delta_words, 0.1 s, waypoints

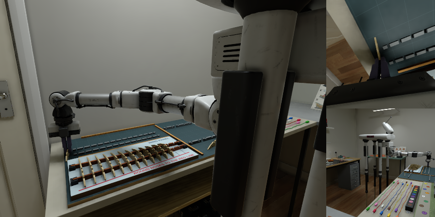R -412 351 692, -1 100 0, 93 1 36, 4. Base. Camera 388, 0 24 97, 100 0 0

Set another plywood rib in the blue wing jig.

R right 1 up 15 tipaway 0 close 4 B500500500
